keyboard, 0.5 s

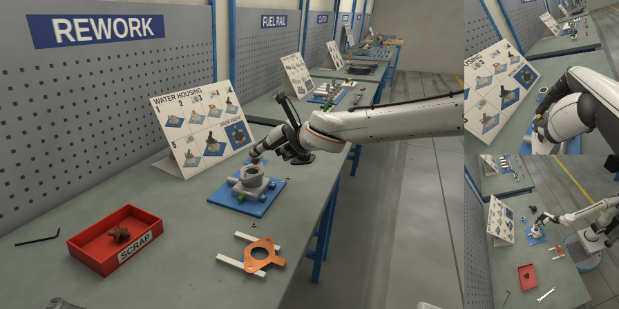R 73 360 800, -69 61 38, 48 0 88, 0, tips 21 53 176, 23 82 178, 9 64 90, -14 60 79, -31 59 72. Base. Camera 1396, 0 43 90, 100 0 0

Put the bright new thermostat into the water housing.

> a5 f35 s3
